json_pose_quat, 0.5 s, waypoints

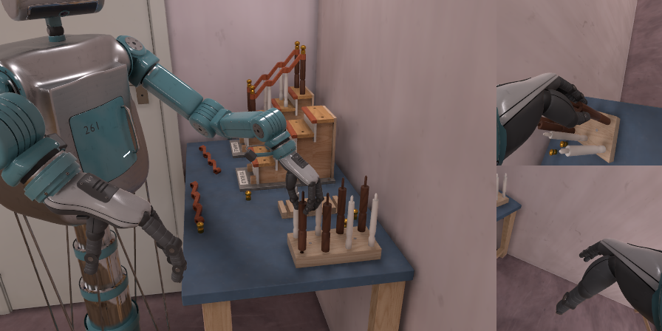R 548 -459 1257, 5 2 -100, 96 26 6, 96, tips 15 -12 123, 21 106 124, 4 106 125. L 613 100 1047, 0 0 -100, -98 20 0, 14, tips 15 -32 124, 24 -61 126, 7 -61 125. Base. Camera 863 -806 1597, -36 83 -42, 92 38 -4
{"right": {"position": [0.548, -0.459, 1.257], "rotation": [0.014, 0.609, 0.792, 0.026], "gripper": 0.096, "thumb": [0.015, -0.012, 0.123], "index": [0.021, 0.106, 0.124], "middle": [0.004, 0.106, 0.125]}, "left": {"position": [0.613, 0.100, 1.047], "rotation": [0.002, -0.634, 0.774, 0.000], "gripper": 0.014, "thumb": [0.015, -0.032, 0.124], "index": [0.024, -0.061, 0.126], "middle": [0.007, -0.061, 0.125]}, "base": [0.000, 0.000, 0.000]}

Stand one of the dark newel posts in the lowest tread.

{"left": {"position": [0.592, 0.108, 1.088], "gripper": 0.000, "thumb": [0.017, -0.045, 0.120], "index": [0.022, -0.052, 0.123], "middle": [0.006, -0.056, 0.123]}}
